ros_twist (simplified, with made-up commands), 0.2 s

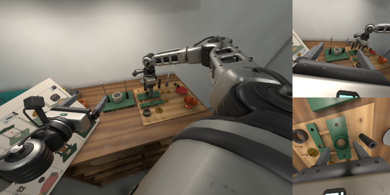R 458 -428 66, 0 0 -100, 88 -47 0, 72. L 431 -88 241, 63 -76 -17, -77 -64 0, 106. Base. Head -44 44. Camera 99 -57 501, 52 -50 -69, -70 -72 0

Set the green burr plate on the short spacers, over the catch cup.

right_twist: {linear: {x: -0.002, y: 0.000, z: -0.042}, angular: {x: 0.00, y: 0.00, z: 0.00}}
right_gripper: {position: 0.072}
left_twist: {linear: {x: 0.000, y: 0.000, z: 0.000}, angular: {x: 0.00, y: 0.00, z: 0.00}}
left_gripper: {position: 0.106}
cmd_vel: {linear: {x: 0.000, y: 0.000}, angular: {z: 0.00}}
head: {pan: 0.00, tilt: 0.00}
